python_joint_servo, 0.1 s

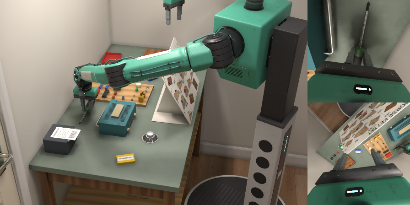R joints 100 33 -84 111 105 -96 84, 498 -89 412, -4 4 -100, 8 100 3, 76. L joints 72 33 -98 55 88 -66 -44, 720 341 30, 0 0 -100, 92 39 0, 26. Torso joints 764. Base. Camera -583 1591 1245, 49 -68 -55, -81 -58 0
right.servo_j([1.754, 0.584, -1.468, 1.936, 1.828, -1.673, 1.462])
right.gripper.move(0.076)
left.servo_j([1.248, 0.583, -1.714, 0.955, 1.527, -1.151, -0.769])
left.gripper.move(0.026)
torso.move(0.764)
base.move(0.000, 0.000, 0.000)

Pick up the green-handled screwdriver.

right.servo_j([1.685, 0.632, -1.452, 1.883, 1.884, -1.590, 1.618])
right.gripper.move(0.054)
left.servo_j([1.304, 0.632, -1.696, 1.052, 1.518, -1.218, -0.725])
left.gripper.move(0.000)
